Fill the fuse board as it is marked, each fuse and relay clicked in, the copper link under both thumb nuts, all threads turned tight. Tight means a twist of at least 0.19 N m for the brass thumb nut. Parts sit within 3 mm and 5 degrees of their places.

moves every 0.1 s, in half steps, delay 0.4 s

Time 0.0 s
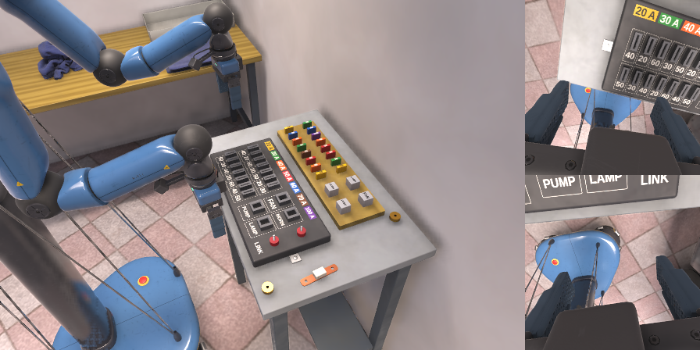C543 R459674398500600500543500410094e381631382 L466649491500600500543500410094e391616485

hold
B502497499
B506490498
B513479496
B519469494
B525461491
B528455490
B531450489
B532447489
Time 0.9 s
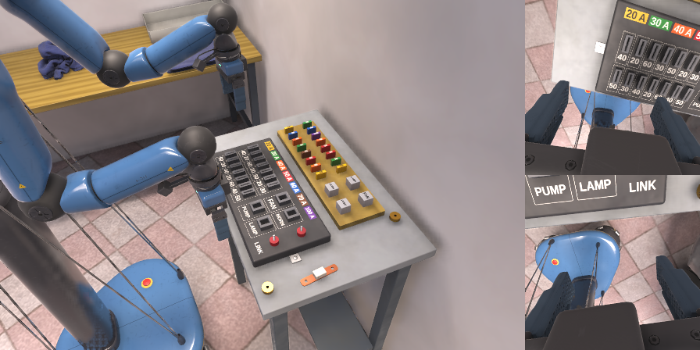C543 R463673394501600499542499409094e385631379 L471649487501600500542499409094e395616482

B532448489
B531450489
B529453490
B526458491
B521465492
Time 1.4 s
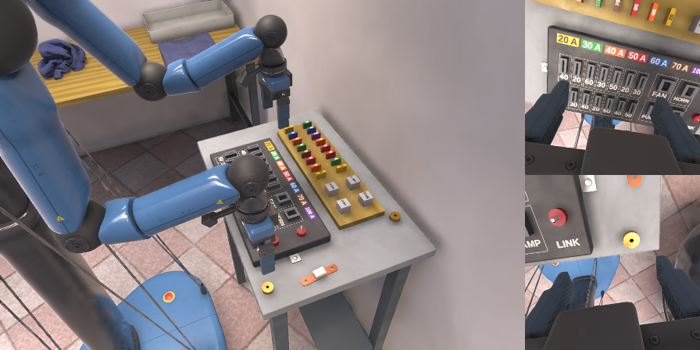C543 R490674371500600500538500408094e409631361 L502650463500600500538500408094e423616463

B516474494
B510484497
L491496506
hold
hold
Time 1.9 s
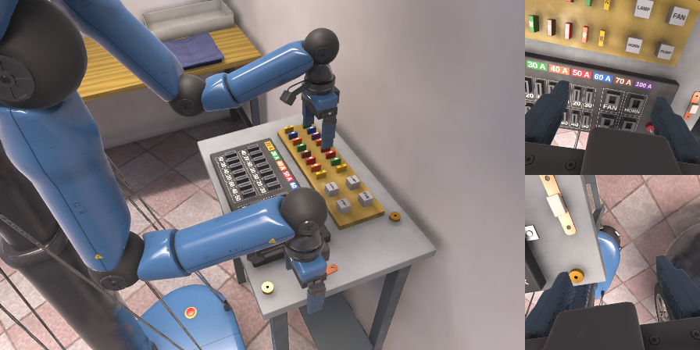C543 R510675352500600500535500406094e431631343 L525650444500600500535500406094e448616444

hold
hold
hold
hold
hold
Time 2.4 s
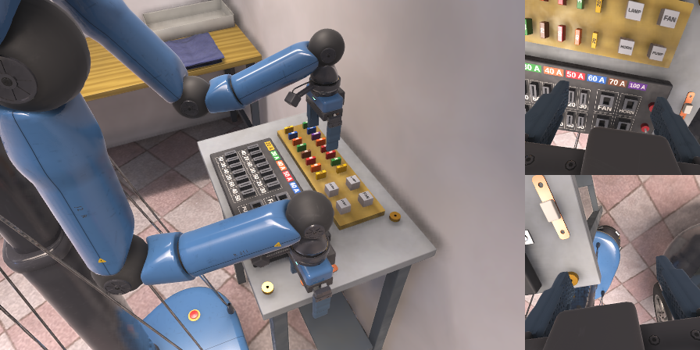C543 R512674349500600500535500406094e434631340 L528649441500600500535500406094e452616441

hold
hold
L495512517501500496460
L494528534503500493460
L492544553504500491460
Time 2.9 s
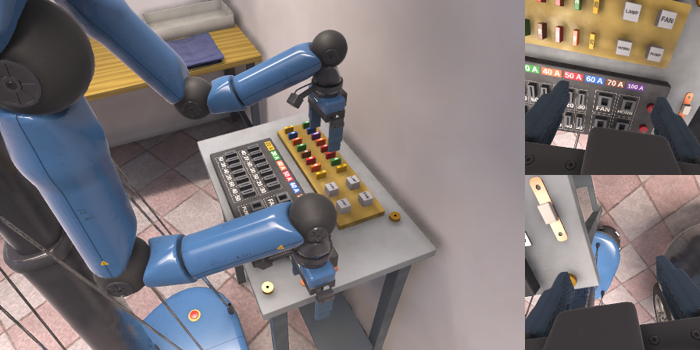C543 R513675348500600500535500406094e434631340 L529650440500600500535500406094e453616441

L488556565504500489500
L486562574504500487460
L486562576506500487460
L487554568506500487460
L488546555504500489472
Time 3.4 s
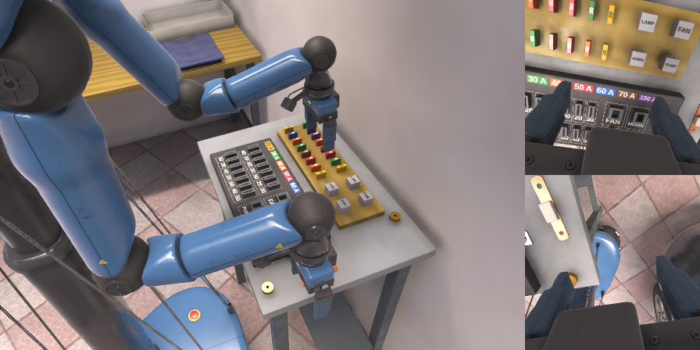C543 R513674349500600500535500406094e434631340 L527657449505600502535500406083e448619443

L492534540504500491500
L497522527504500491500
L499512515
hold
hold
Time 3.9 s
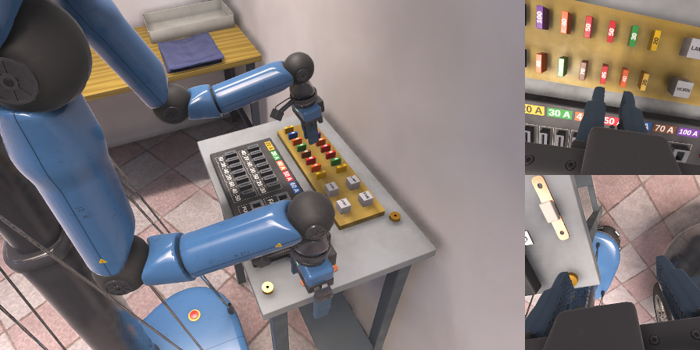C543 R512674349500600500535500406094e434631340 L524672468517598505534499406019e437624448

hold
hold
hold
L500498498
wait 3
R500504500 L500504500
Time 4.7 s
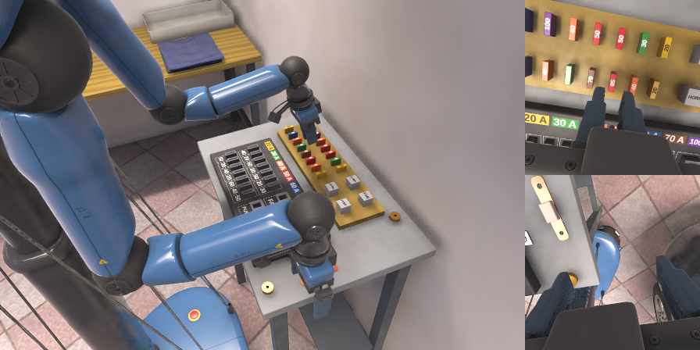C543 R512674349500600500535500406094e434631340 L524674470520598507534500406019e434625449

R500518500e500518500 L500518500e500518500
R500534500e500536500 L500534500e500536500
R500544500e500544500 L500544500e500544500
R500546500e498542500 L502546500e500542500
R500542500e500540500 L500542500e500540500
R500530500e502540500 L500530500e500540500
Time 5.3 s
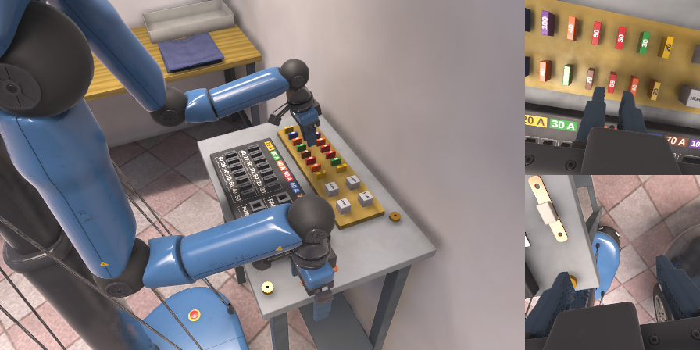C543 R512676349500600500535500406094e434632340 L524676470520598507534500406019e434626449

R500514500e502524500 Le500524500
hold
hold
hold
hold
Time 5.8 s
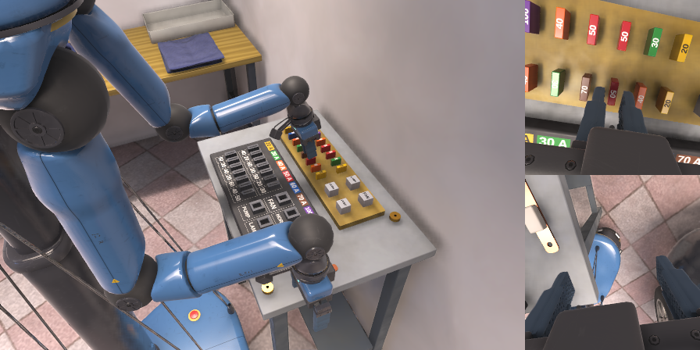C543 R512688349500600500535500406094e434644340 L524688470520598507534500406019e434638449

L502504500
L504506499
L504516499
L502526500
L498528500
L498524500
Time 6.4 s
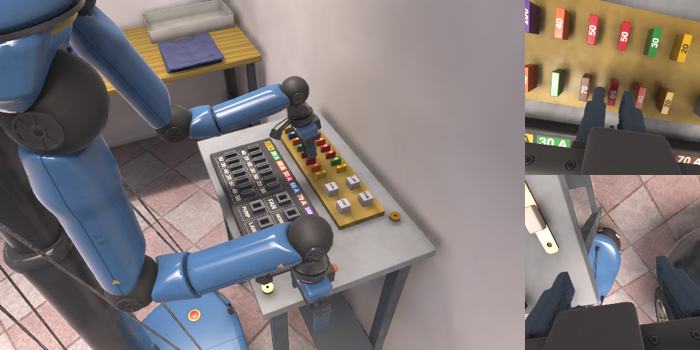C543 R513688349500600500535500406094e434644340 L524688470520598507534500406019e435638449

L500516500
L500508500
hold
hold
L500500500500500500481
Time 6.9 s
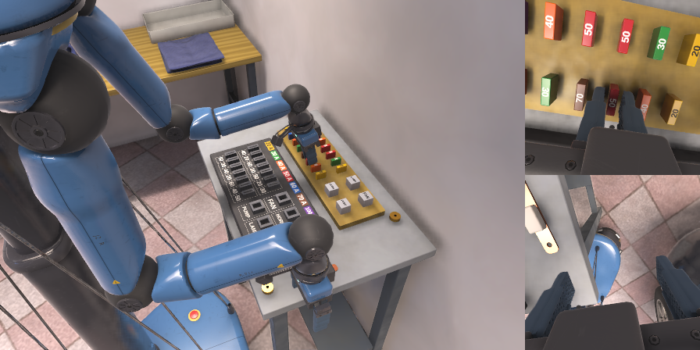C543 R513688349500600500535500406094e434644340 L524694470519598507534500406019e435638449

hold
hold
hold
hold
hold
L500478500
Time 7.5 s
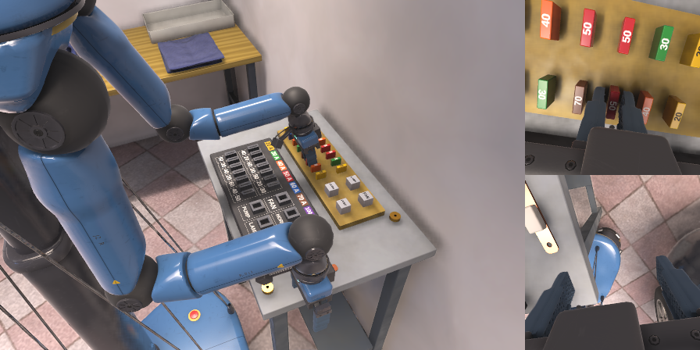C543 R512688349500600500535500406094e434644340 L524695470519598507534500406012e435638449

L494456501
L470448504
L442450507
L417468512
L401486513
L395496515
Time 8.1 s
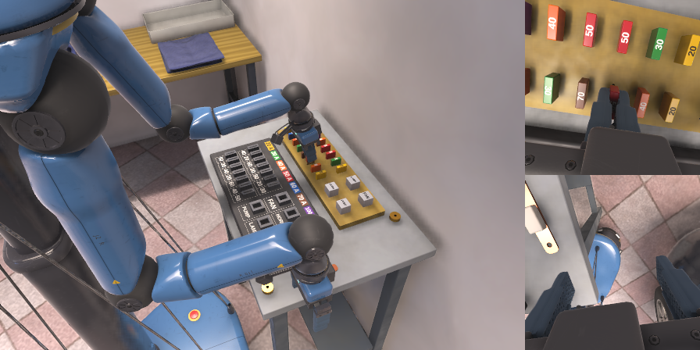C543 R513688349500600500535500406094e434644340 L524691470520598507534500406008e434639449

L395500517
L397500516
L395500515
L397500514
L405500513
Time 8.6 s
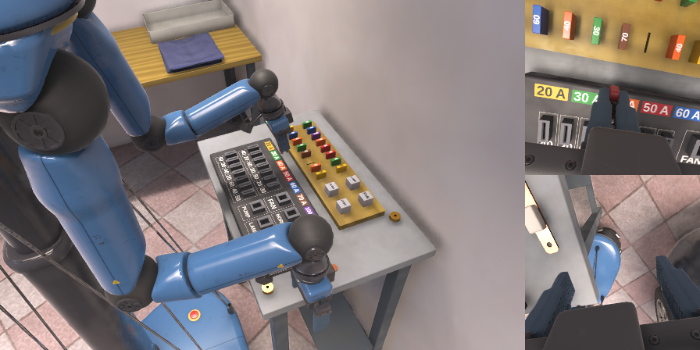C543 R512688349500600500535500406094e434644340 L501683473520598507534499406008e416644446

L419500512
L433502509
L453506507
L473510505
L488506502
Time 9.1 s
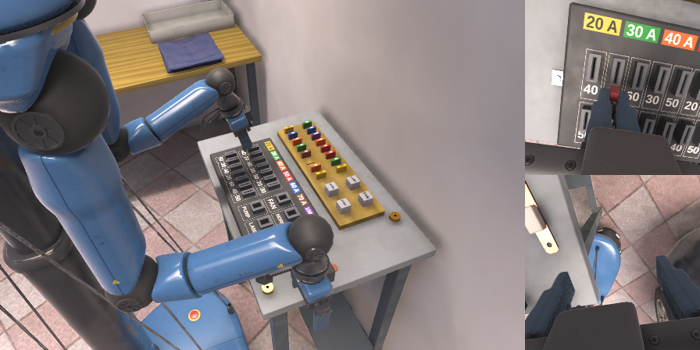C543 R512688349500600500535500406094e434644340 L474683478520598507534499406008e394644437

hold
L500500500
hold
hold
hold
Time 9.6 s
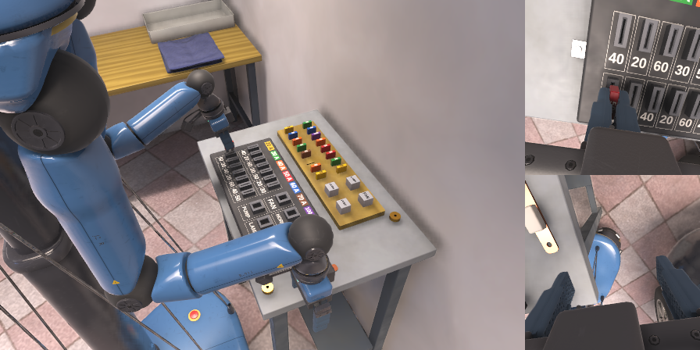C543 R512688349500600500535500406094e434644340 L462684480520598507534500406008e387642430

L500504500
L500510502
L500516502
L500518500
L498516500502500500500
L498518500
L500520500
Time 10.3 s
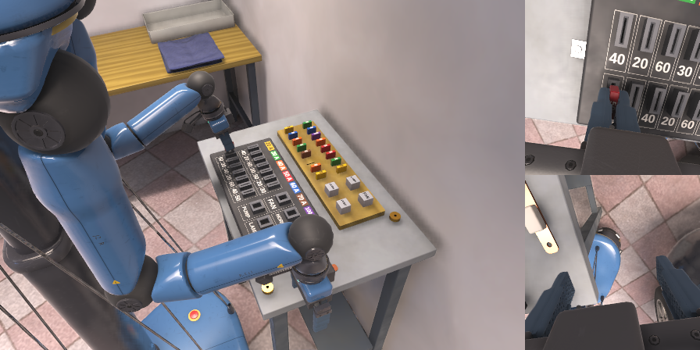C543 R512688349500600500535500406094e434644340 L462686480519598507534500406008e387642430

L500522500
L500526500
L498530500
hold
hold
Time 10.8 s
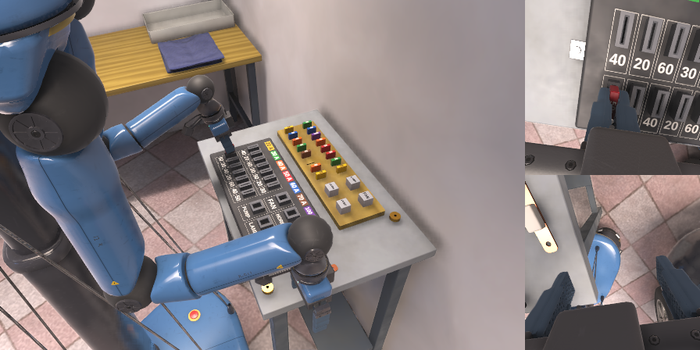C543 R512688349500600500535500406094e434644340 L462688480520598508534501406008e386642430

hold
hold
L500530500
L500532500
hold
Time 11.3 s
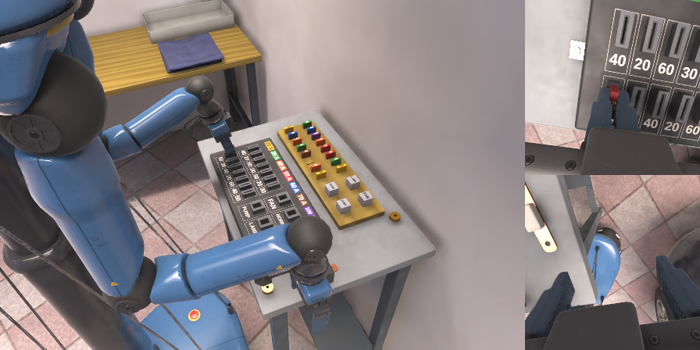C543 R512688348500600500535500406094e434644340 L462688480521597509534501406008e386642429

hold
L500514500
L500504500496500503510
L500502500
hold
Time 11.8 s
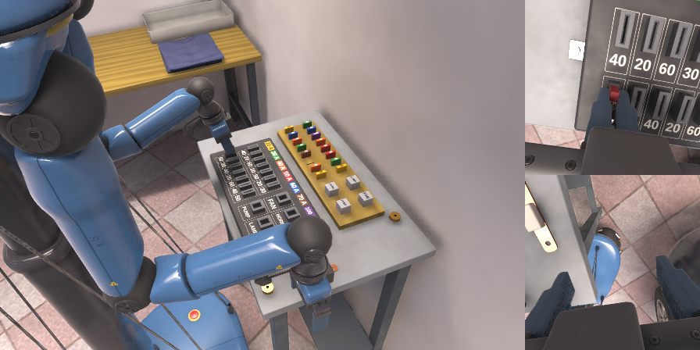C543 R512688348500600500535500406094e434644340 L462689480521597509534501406008e386642429

hold
hold
hold
hold
hold
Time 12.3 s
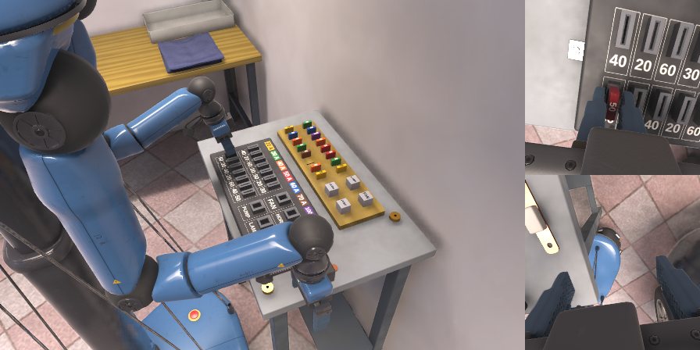C543 R513688349500600500535500406094e434644340 L462689480520598507534500406018e386642429

hold
L500480500
L504464501
L531466504
L565478508
L586490512
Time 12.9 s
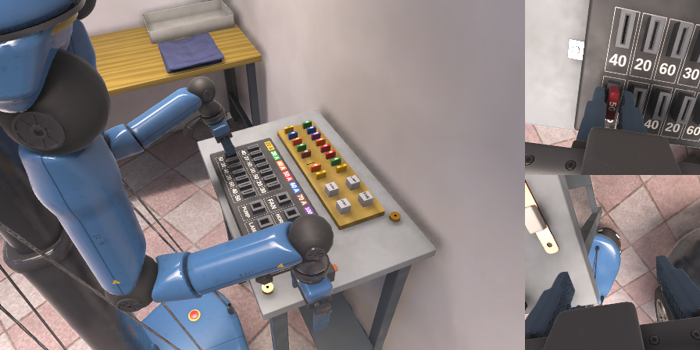C543 R513688349500600500535500406094e434644340 L462689480520598507534500406018e386642430

L594496512
L596500512
L596500512
L594498512
L594498510
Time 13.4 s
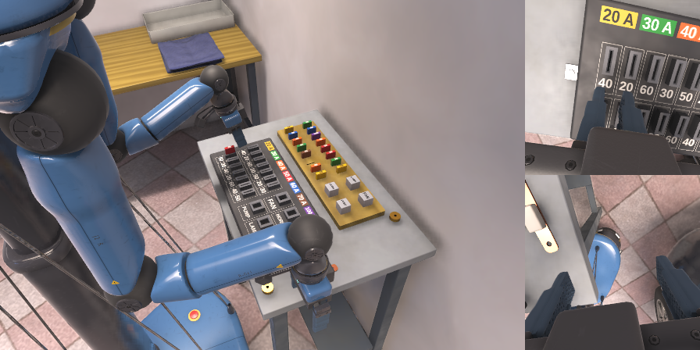C543 R512688349500600500535500406094e434644340 L474682481520598507534500406018e396644438

L590500511
L584504510
L569514509
L550522506
L527526503
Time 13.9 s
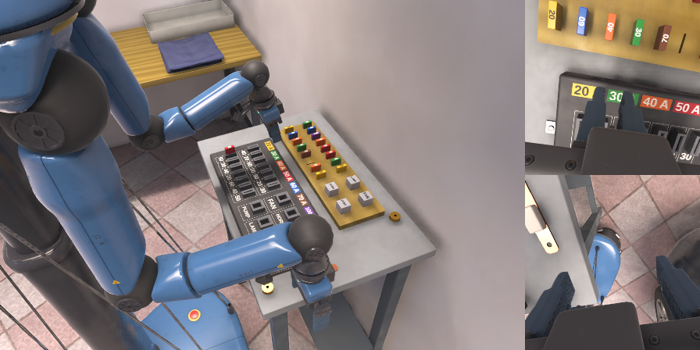C543 R512688349500600500535500406094e434644340 L501682484519598507534500406018e418643449

L511524502
L502514500
hold
hold
hold
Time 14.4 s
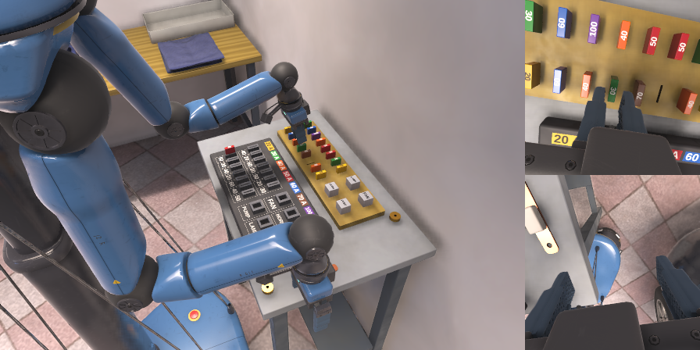C543 R513688349500600500535500406094e434644340 L518687486519598507534500406018e432639453

L502512502
L502524502
L500526502
L500524500
L500516500
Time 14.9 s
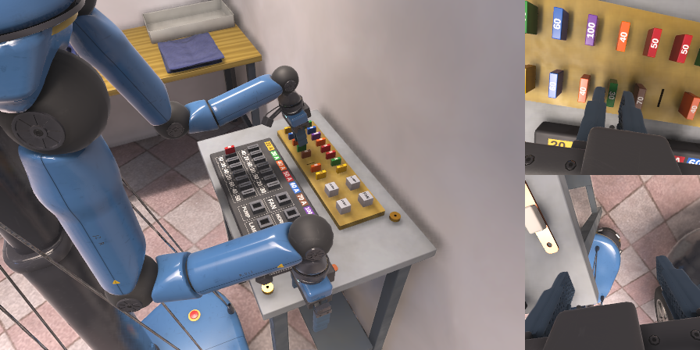C543 R513688349500600500535500406094e434644340 L518689486520598507534500406018e432639453

L500508500
hold
hold
L500500500500500500482
hold
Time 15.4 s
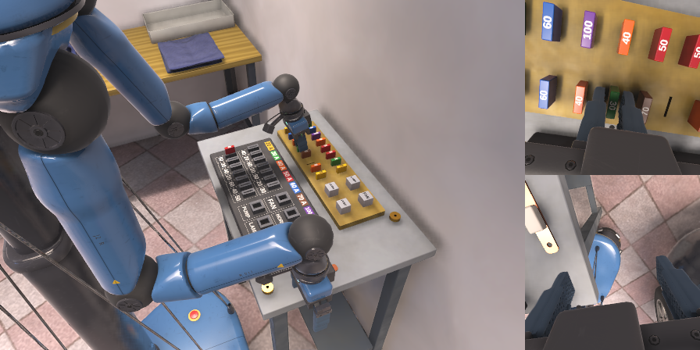C543 R513688349500600500535500406094e434644340 L519695486520598507534500406018e432639453

hold
hold
hold
hold
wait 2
L498480498
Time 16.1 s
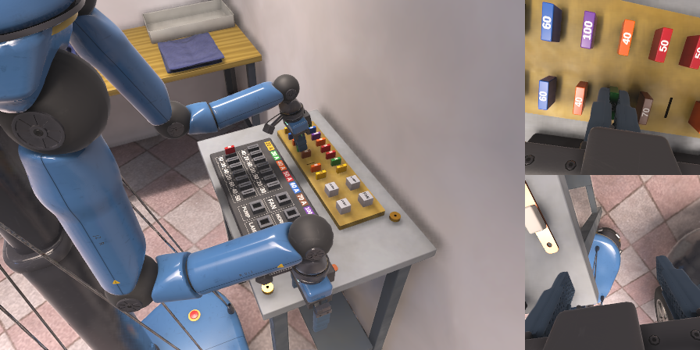C543 R513688349500600500535500406094e434644340 L519695486520598507534500406008e433639453

L496456499
L487434496
L472426493
L444442485
L418464477
L403484474
L397496473
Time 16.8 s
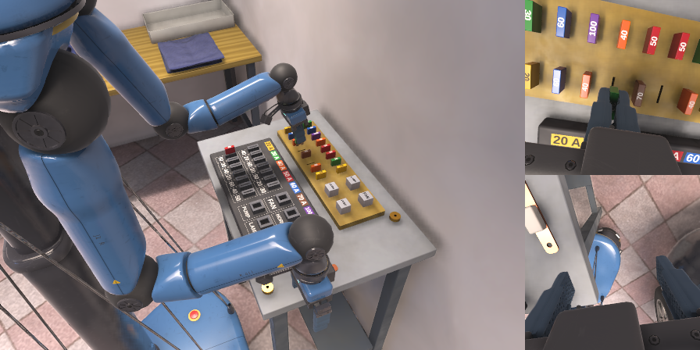C543 R513688349500600500535500406094e434644340 L516684486520598507534500406008e432639453

L397500473
L399502473
L403504474
L408504475
L423512481
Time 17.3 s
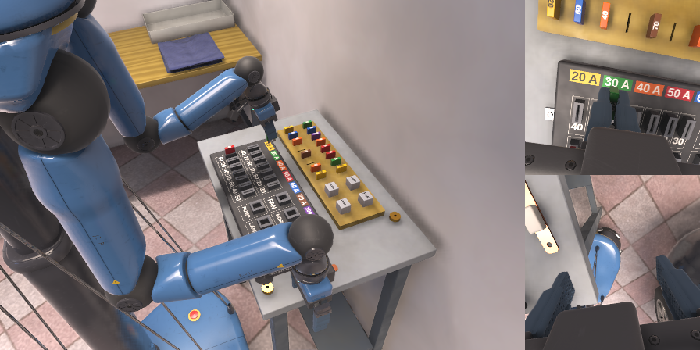C543 R512688349500600500535500406094e434644340 L492677480520598507534500406008e413644446

L442522485
L466526490
L485526497
L496518499
hold
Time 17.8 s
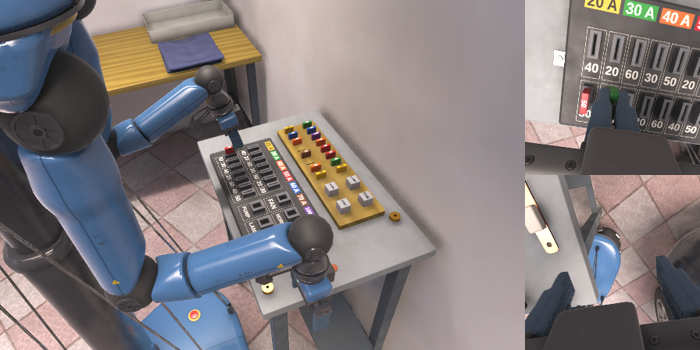C543 R512688349500600500535500406094e434644340 L468679474520598507534500406008e390643435

hold
hold
L500504500
L500510500
L500516500
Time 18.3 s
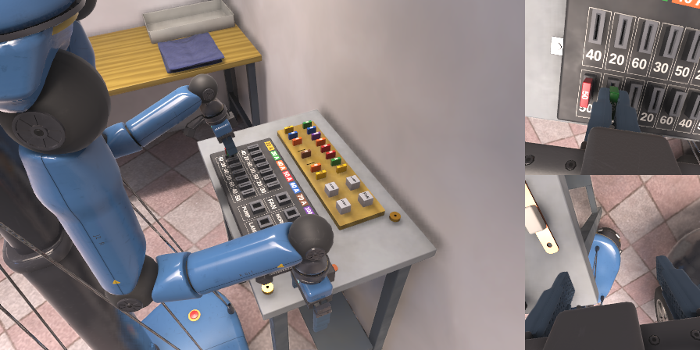C543 R513688349500600500535500406094e434644340 L465684473520598507534500406008e384642432

L500518500
L500516500
L500518500
L500520500
L500520500
